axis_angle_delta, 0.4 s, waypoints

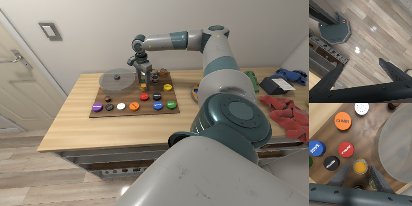R 550 -490 63, -1 0 -100, 99 -12 -1, 70. L 379 423 272, 0 0 -100, 0 100 0, 128. Base. Head -51 49. Camera 104 -61 573, 42 -51 -75, -77 -64 0

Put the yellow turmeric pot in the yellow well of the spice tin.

right position: 0.0 0.0 -1.5; rotation: -0.66 -0.75 0.06 0.2
left position: 0.0 0.0 0.0; rotation: 0.01 -1.00 0.09 0.1
base: 0.0 0.0 0.0
